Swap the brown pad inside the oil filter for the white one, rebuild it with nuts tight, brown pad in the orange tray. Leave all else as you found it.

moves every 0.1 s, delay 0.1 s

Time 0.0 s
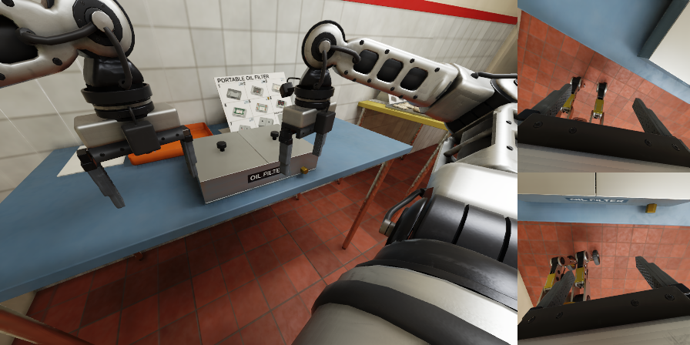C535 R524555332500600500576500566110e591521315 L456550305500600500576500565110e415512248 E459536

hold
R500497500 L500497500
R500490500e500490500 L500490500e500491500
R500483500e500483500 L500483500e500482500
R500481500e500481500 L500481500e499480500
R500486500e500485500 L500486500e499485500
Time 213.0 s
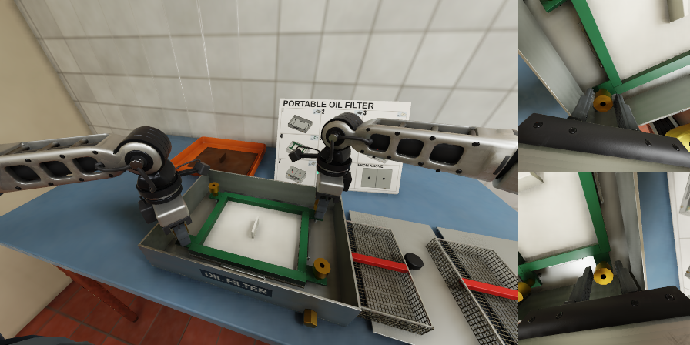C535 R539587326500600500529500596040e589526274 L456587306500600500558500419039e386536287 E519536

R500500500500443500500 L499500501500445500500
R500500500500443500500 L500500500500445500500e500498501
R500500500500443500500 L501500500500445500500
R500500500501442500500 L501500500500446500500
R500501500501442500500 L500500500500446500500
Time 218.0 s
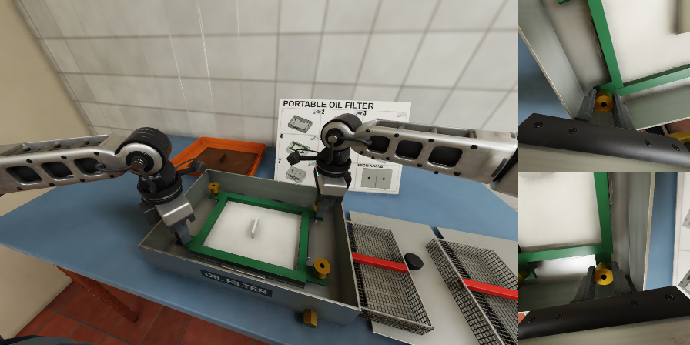C535 R539588326500600500525500597027e589527274 L456588307500600500561500421029e386536287 E519536

R501500501500512500500 L500500499500511500500e499498500
hold
hold
R501500500500475500515 L500500499500476500514
R501500501500451500512 L500500499500453500510
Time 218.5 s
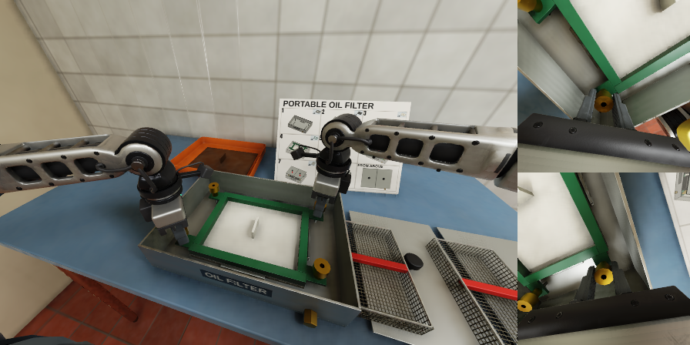C535 R539588326500600500540500592027e589525274 L456588307500600500550500413029e386535287 E519536

R500500500500443500500 L500500499500446500500
R499500500500442500500 L499500500500445500500
R500501500500442500500 L499500501500445500500
R500501500500443500500 L500500501500445500500
R500500500500443500500e500503500 L501500500500446500500e500497500
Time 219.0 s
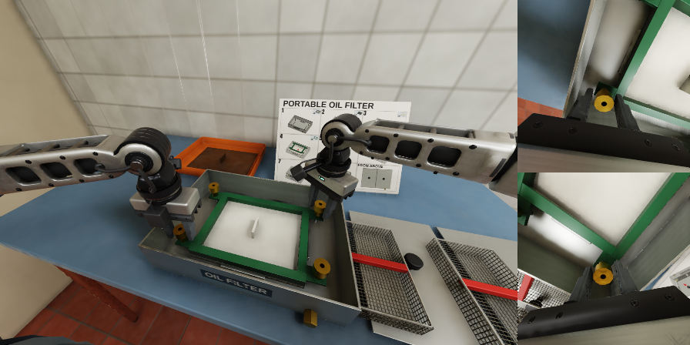C535 R539588326500600500446500584039e589527274 L456588307500600500599500488039e386536287 E519536

R500500500501443500500 L500500500500446500500
R500500500501443500500 L500500500500445500500
R500500500500443500500 L500500500500445500500
R500500500500443500500 L500500500500446500500
R500500500500442500500 L500500500500446500500
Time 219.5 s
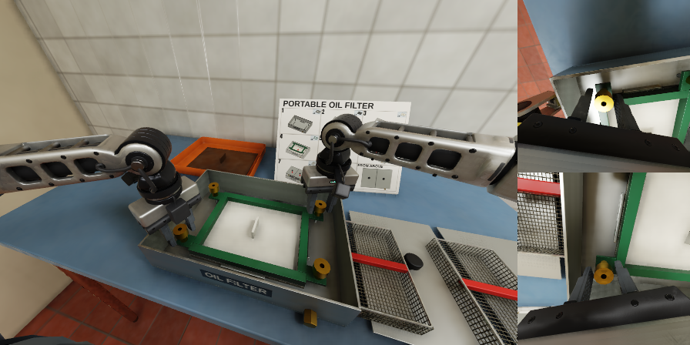C535 R539588326500600500402500481039e589529274 L456588307500600500552500585039e386536287 E519536

R500500500500442500500 L500500500500445500500
R500500500500443500500 L500500500501445500500
R500500500500443500500e499502500 L500500500501445500500e500497500
R500500500500443500500 L500500500500446500500
R500500500500443500500 L500500500500446500500
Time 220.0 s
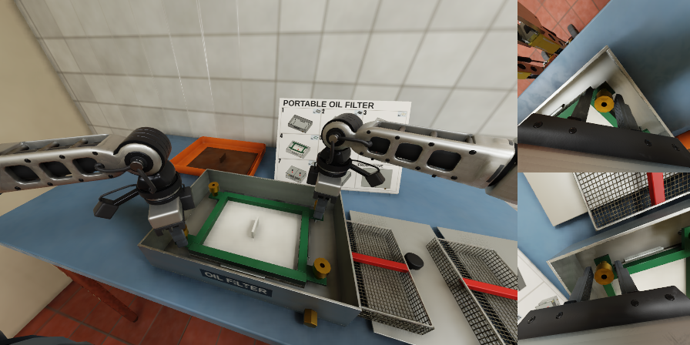C535 R539587326500600500472500404039e590529274 L456587307500600501453499588039e386535287 E519536

R500500500500443500500 L500500500500445500500
R500500500500443500500 L500500500500445500500
R500500500500443500500 L500500500500446500500
R500500500500442500500 L500500500500446500500
R500500500500442500500 L500500500500445500500
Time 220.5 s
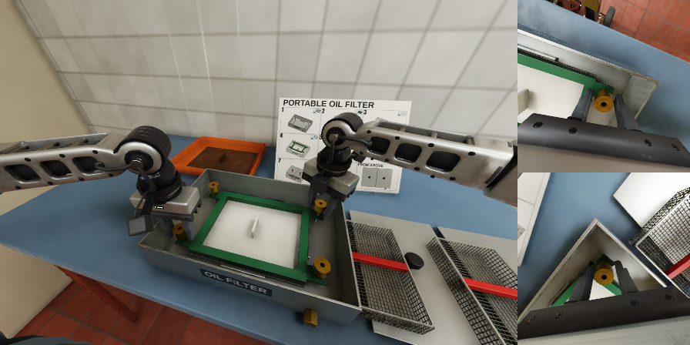C535 R539587326500600500572500431039e590531274 L456587307500600500400500504039e386535288 E519536

R500500500500443500500 L500500500500445500500e500498501
R500500500500443500500 L500500500500445500500
R500500500500443500500 L500500500500445500500
R500500500500451500461 L500500500500453500461
R500500500500491500500 L500500500500492500500
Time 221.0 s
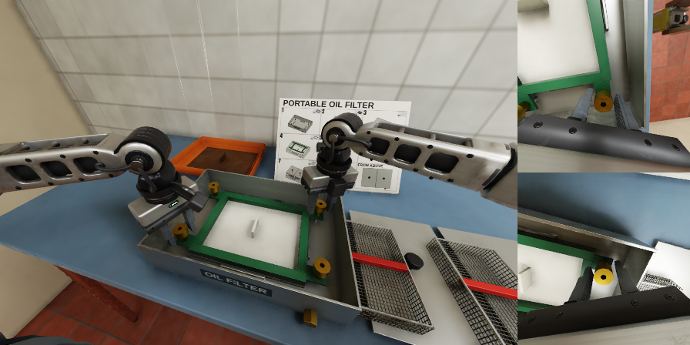C535 R539588326500600500598500522039e590532274 L456588307500600500438500422039e386535287 E519536

R500500500500534500500 L500500500500533500500
R500500500500554499500 L500500500500551500500
R500500500500557499500e499495500 L500500500500555500500e499497501
R500500500500557500500 L500500500500555500500
R500500500500558500500 L500500500500555500500
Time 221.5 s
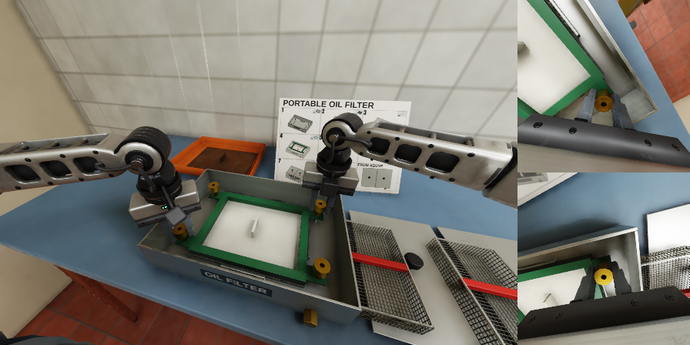C535 R539588326500600500596500473027e590531274 L456588307500600500409500459028e386535287 E519536

R500500500500558500500 L500500500500555500500
R500500500499557500500 L500500500500555500500
R500500500499557500500 L500500500500555500500
R500500500499557500500 L500500500500554500500
R500500500499558500500 L500500500500554500500
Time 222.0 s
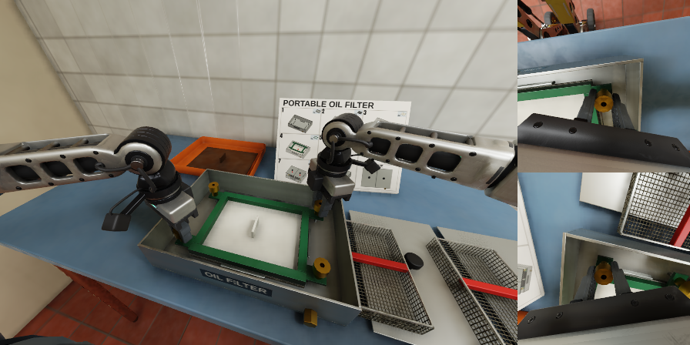C535 R539588326500600500509500400027e590531274 L456588307500600500425500566028e386535287 E519536

R500500501500558500500 L500500500500555500500e499497500
R500500501500557500500 L500500500500555500500
R500500501500557500500 L500500500500555500500
R500500501500558500500 L500500500500555500500
R500500501500558501500 L500500499500554500500
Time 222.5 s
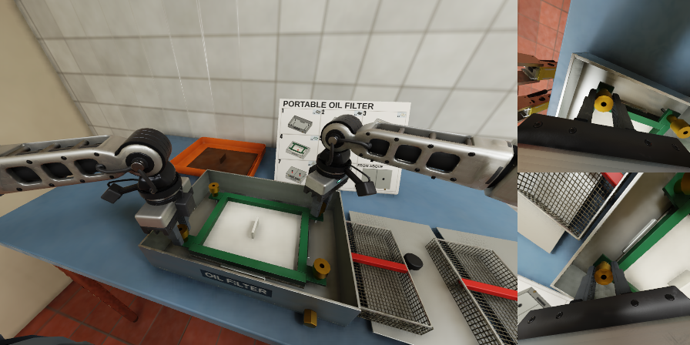C535 R539588326500600500422501437027e590530274 L456588307500600500509500600027e386536287 E519536

R500500501500557501500e499494500 L500500499500554500500
R500500501500557501500 L500500499500555500500e499499500
R500500501500558500500 L500500499500555500500
R500500501500558500500 L500500499500555500500
R501500501500558500500 L500500499499555500500
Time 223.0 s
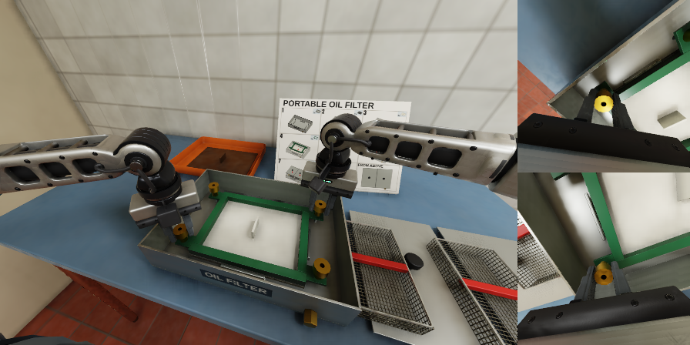C535 R539588325501600500413501550027e589527274 L456588307500600501594500533027e386535287 E519536

R501500501501557500500 L500500499499555500500
R501500501501557500500 L500500499500554500500
R501500501501558500500 L500500500500554500500e500498501
R501500501501558500500 L500500500500555500500
R501500501501553500500 L500500500500551500500
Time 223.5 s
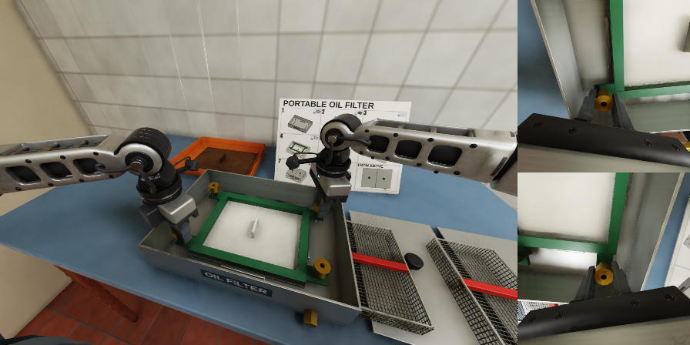C535 R539588326500600499504501600027e589526274 L456588307500600500576500435027e386536287 E519536

R501500501501533500500 L500500500500532500500
R501500500500512500500
hold
hold
R501500500501475500515 L500500500500477500514
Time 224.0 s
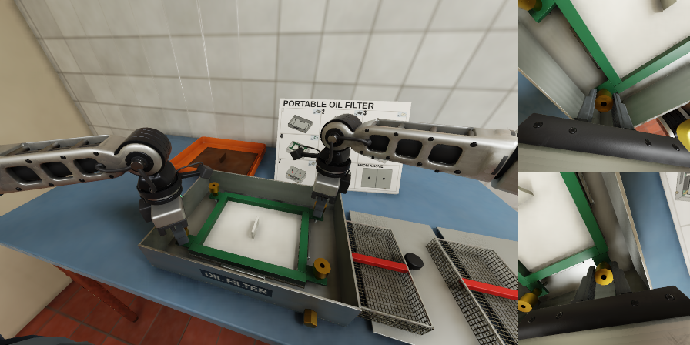C535 R539588326500600499544501590027e589526274 L456588307500600500546500411027e386536287 E519536

R501500500501451500512 L500500500500454500512
R500501500500443500500 L500500500500446500500
R500501500500442500500 L500500500500445500500
R499500500500442500500 L500500500500445500500e500497501
R500500500500443500500 L501500500500446500500
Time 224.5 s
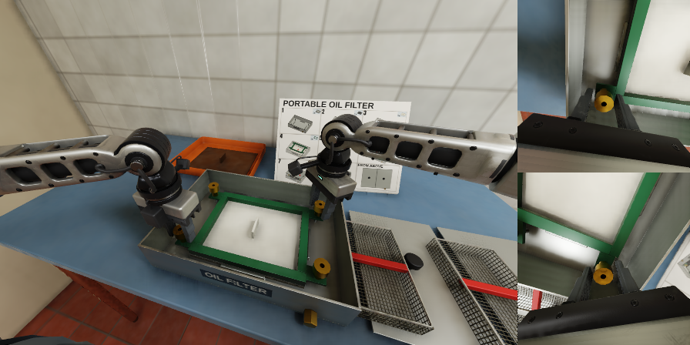C535 R539588326500600500466500594042e589527274 L456588307500600500595500467039e386536287 E519536

R500500500500443500507 L501500500500446500500
R500500500500443500500 L500500500500445500500
R500500500501443500500 L500500500500445500500
R500500500500443500500 L500500500500445500500
R500500500500442500500 L500500500500445500500
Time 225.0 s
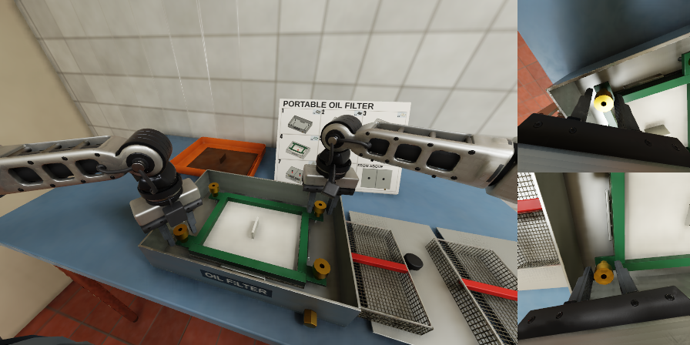C535 R539589326500600500400500503039e590529274 L456588307500600500569500573039e386536288 E519536

R500500500500442500500 L500500500500446500500
R500500500500443500500e500501499 L500500500500446500500e499496499
R500500500500443500500 L500500500501445500500
R500500500500443500500 L500500500501445500500
R500500500500443500500 L500500499500446500500
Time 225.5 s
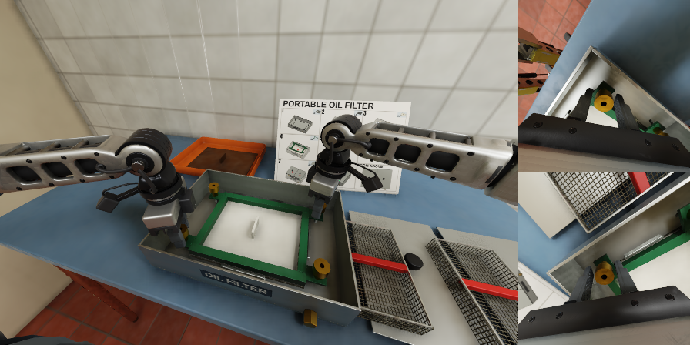C535 R539588326500600500452500412039e590530274 L456588307500600500472499596039e386535287 E519536

R500500500500443500500 L500500500500446500500
R500500500500443500500 L500500500500445500500
R500500500500443500500 L500500500500445500500
R500500500500442500500 L500500500500445500500
R500500500499442500500 L500500500500446500500
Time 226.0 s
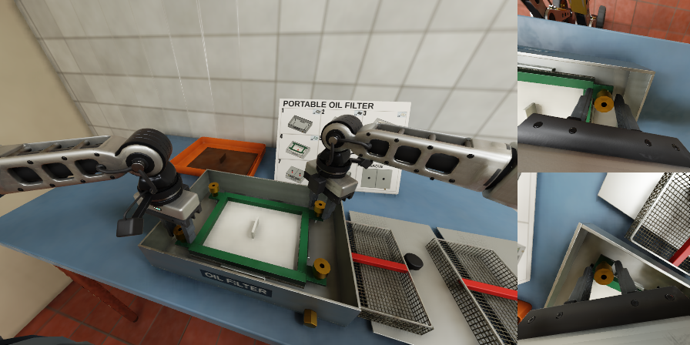C535 R539588326500600500556500417039e590531274 L456588307500600500403500524039e386536288 E519536

R500500500499443500500e498501500 L500500500500446500500e499497499
R500500500500443500500 L500500500500445500500
R500500500501443500500 L500500500500445500500
R500500500500443500500 L500500500500446500500
R500500500500450500461 L500500500500453500461
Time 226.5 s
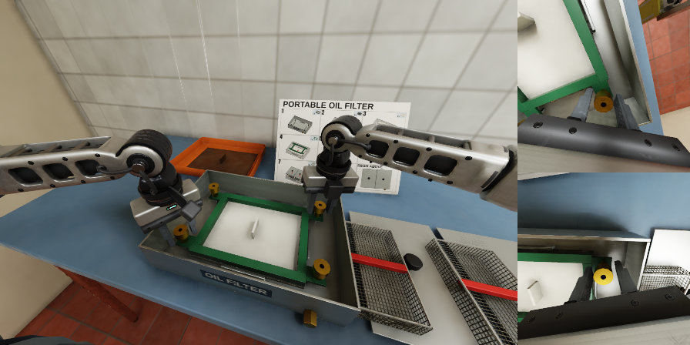C535 R539589326500600500599500511039e590532274 L456589307500600500430500429039e386536287 E519536

R499500500500491500500 L500500500500491500500
R500500500500535500500 L500500500500533500500
R500500500500554500500 L500500500500552500500
R500500500500557500500 L500500500500555500500
R500500500500557500500 L500500500500555500500
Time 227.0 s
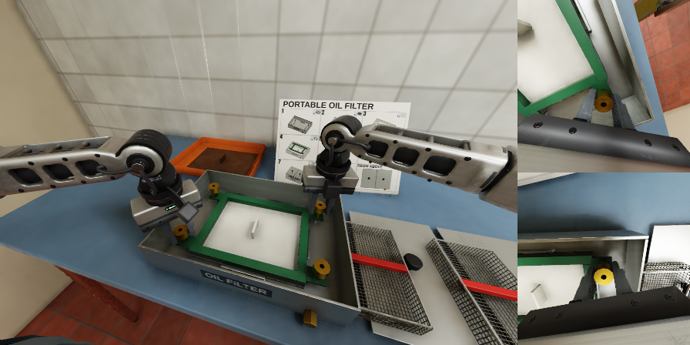C535 R539589326500600500599500483029e590533274 L456589307500600500413500450029e386536287 E519536

R500500500500557500500e499496499 L500500500500554500500e499497500
R500500500500557500500 L500500500500554500500
R500500500500557500500 L500500500500555500500
R500500500500557500500 L500500500500555500500
R500500501500558500500 L500500500500555500500
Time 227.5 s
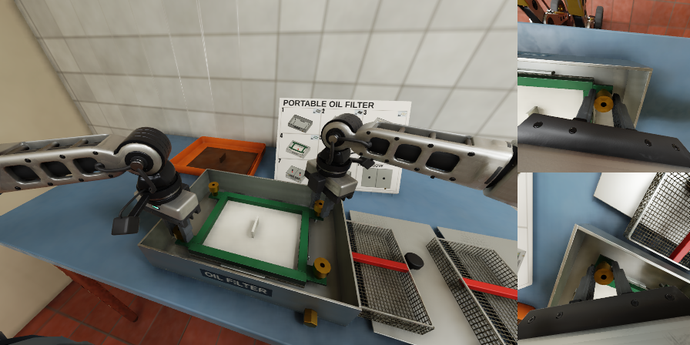C535 R539588326500600500541500409029e590531274 L456588307500600500408500540029e386535287 E519536

R500500501500558500500 L501500500500555500500
R500500501500557500500 L501500500500554500500
R500500501500557500500 L501500500500554500500e500498501
R500500501500558500500 L501500500500555500500
R500500501500558500500 L501500500500555500500
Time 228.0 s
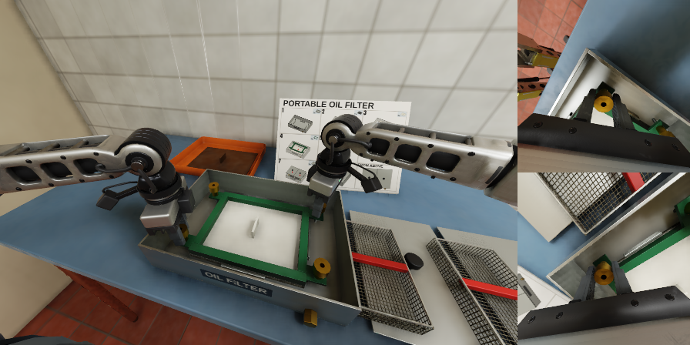C535 R539588326500600500430500429029e590530274 L456588307500600500498500600029e386536287 E519536

R500500501500557500500 L501500499500555500500
R500500501500557500500 L501500499500555500500
R500500501500558500500e499495500 L501500499500555500500
R500500501500558500500 L501500499500555500500e499498500
R500500501500557500500 L501500499500555500500
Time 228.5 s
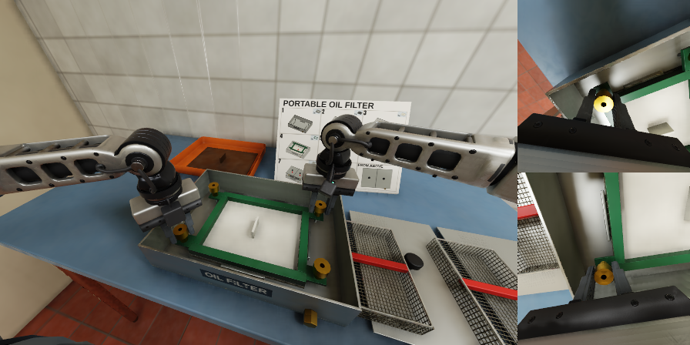C535 R539588326500600500405500530029e590529274 L456588307500600500586500552029e386536287 E519536

R501500501500557500500 L501500499500555500500
R501500501500558500500 L500500499500555500500
R501500501500558500500 L500500499500555500500
R501500501500557500500 L500500499500554500500
R501500501500557500500 L500500499500554500500
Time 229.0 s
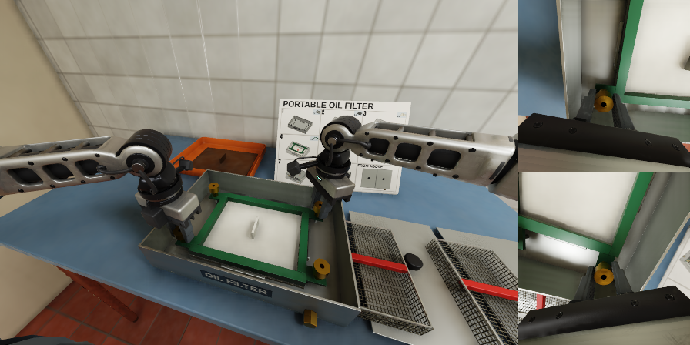C535 R539589326500600500483500598029e589528274 L456589307500600500588500452029e386536287 E519536

R501500501500554500500 L500500499500551500500e499498500
R501500500500534500500 L500500499500532500500
L500500499500511500500
hold
hold
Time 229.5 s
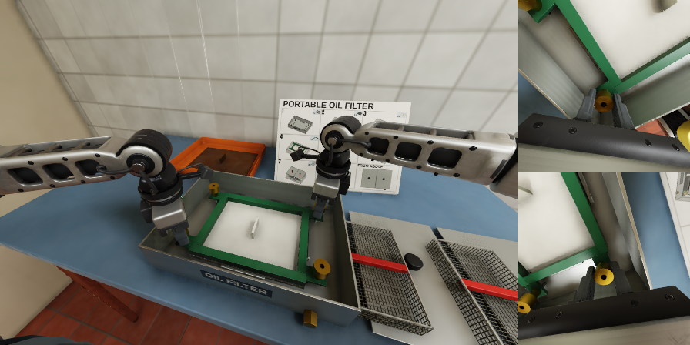C535 R539589326500600500543500590029e589527274 L456589307500600500546500411029e386536287 E519536

R501500500500476500515 L500500499500477500515
R501500500500452500510 L500500499500454500510
R500500500500443500500 L500500499500445500500
R499500500500443500500 L499500500500445500500
R499500500500443500500 L499500501500445500500
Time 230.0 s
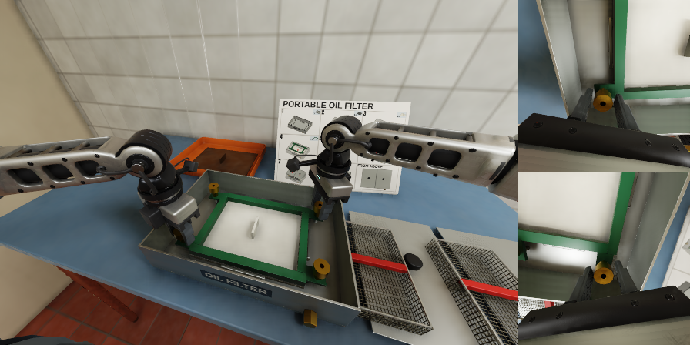C535 R539589326500600500477500597039e589528274 L456589306500600500591500458039e386536287 E519536

R500500500500442500500e499502500 L500500501500445500500e500497500
R500500500500442500500 L501500500500446500500
R500500500500443500500 L500499500500446500500
R500500500500443500500 L500500500500445500500
R500500500500443500500 L500500500500445500500
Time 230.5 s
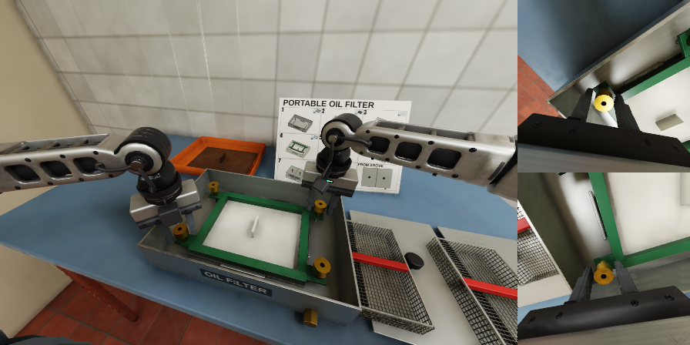C535 R539588326500600500403500524039e589528274 L456588307500600500582500557039e386535287 E519536

R500500500500443500500 L500500500500446500500
R500500500500442500500 L500500500500446500500
R500500500500442500500 L500500500501445500500
R500500500500443500500 L500500500501445500500e499498500
R500501500500443500500 L500500500500445500500
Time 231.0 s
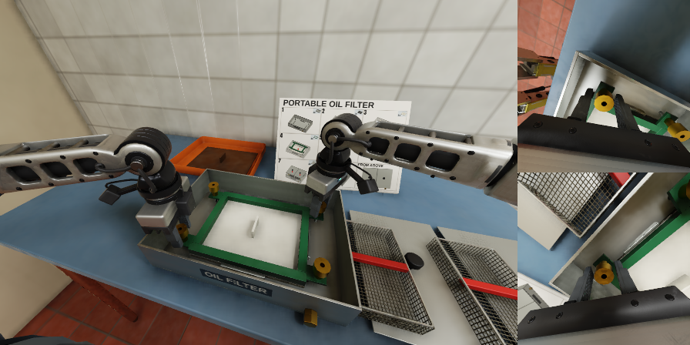C535 R539588326500600500434500425039e589530274 L456588307500600500493500600039e386536287 E519536

R500501500500443501500 L500500500500445499500
R500500500500443500500 L500501500500446500500
R500499500500443500500 L500500500500446500500
R500500500500442500500 L500500500500445500500
R500500500500443500500e500501499 L500500500500445500500e500497500
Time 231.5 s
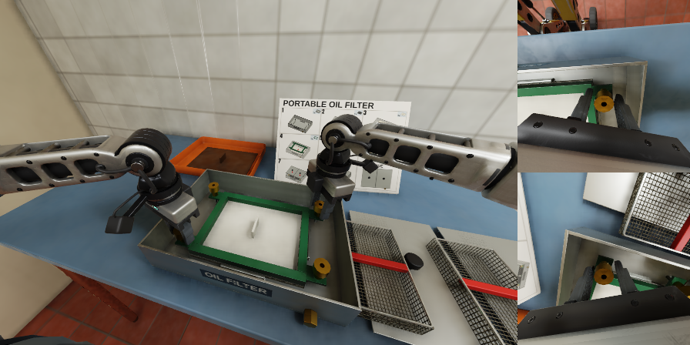C535 R539588326500600500526500403039e590531274 L456588307500600500415500553039e386536287 E519536

R500500500500443500500 L500500500500446500500
R500500500500443500500 L500500500500446500500
R500501500500443500500 L500500500500445500500
R500500500500442500500 L500500500500445500500
R500500500500442500500 L500500500500446500500
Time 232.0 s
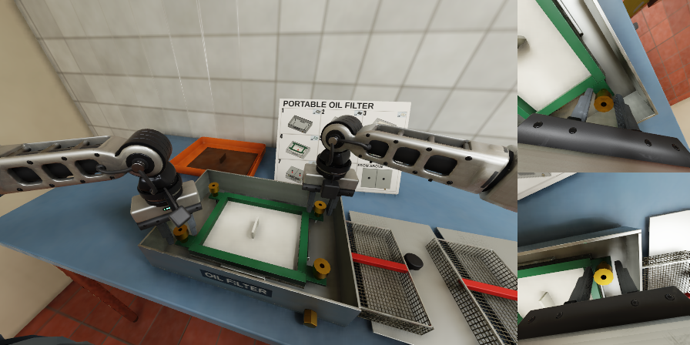C535 R539589326500600500599500489039e590532274 L456588307500600500417500445039e386536287 E519536

R500500500500451500461 L500500500500453500461
R500500500500490500500 L500500500500490500500
R500500500500532500500 L500500500500530500500
R500500501500551500500e499495500 L500500500500549500500e499497500
R500500501500555500500 L500500500500552500500
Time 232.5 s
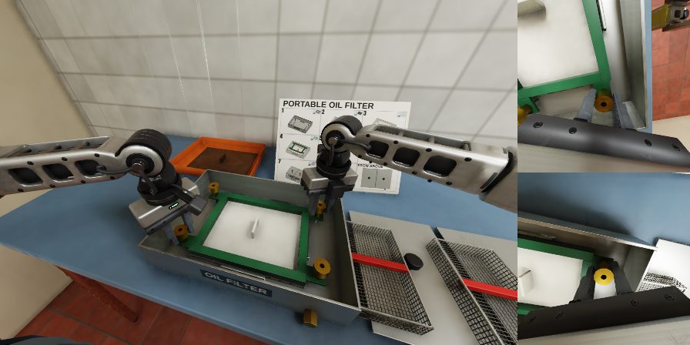C535 R539589326500600500600500507029e590533274 L456589307500600500427500431028e386536287 E519536

R500500501500555500500 L500500500500552500500
R500500501500555500500 L500500500500552500500
R500500501500555500500 L500500500500552500500
R500500501500555500500 L500500500500552500500
R500500501500554500500 L500500500500552500500
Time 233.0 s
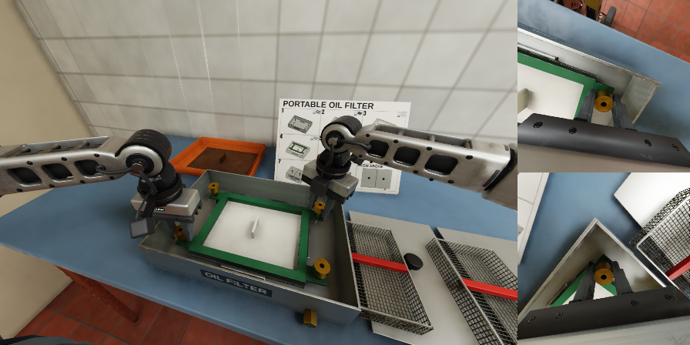C535 R539589326500600500556500417029e590532274 L456589307500600500403500523028e386536287 E519536

R500500501500554500500 L500500500500552500500
R500500501500555500500 L500500500500552500500e500498501
R500500501500555500500 L500500500500552500500
R500500501500555500500 L500500500500552500500
R500500501500555500500e499495500 L500500500500552500500
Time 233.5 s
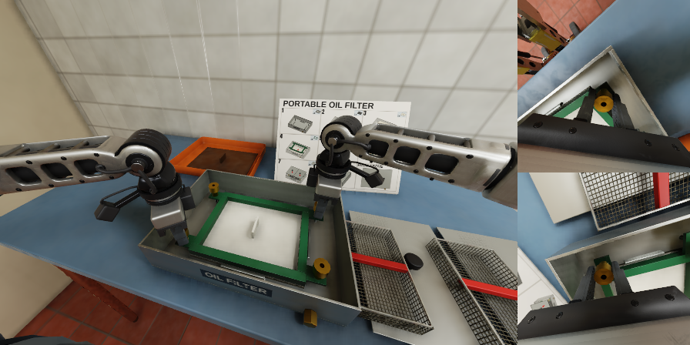C535 R539589326500600500467500406029e590531274 L456589307500600500457500590028e386536287 E519536

R500500501500554500500 L500500500500552500500
R500500501500554500500 L500500500500552500500e500498501
R500500501500555500500 L500500500500552500500
R500500501500555500500 L501500499500552500500
R500500501500555500500 L500500499500552500500
